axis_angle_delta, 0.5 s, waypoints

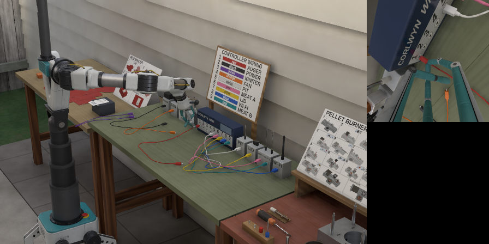R 707 -251 48, 42 3 -91, -91 -6 -42, 31, tips 0 53 154, 5 3 198, -5 3 198. Base. Camera -788 -2753 1330, 45 80 -40, 87 -50 0

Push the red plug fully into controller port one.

position: 1.5 0.2 0.3; rotation: 0.18 -0.98 0.07 0.5; gripper: 3.5; index: -1.0 -1.2 -0.5; middle: 1.2 -1.5 -0.6
base: 0.0 0.0 0.0
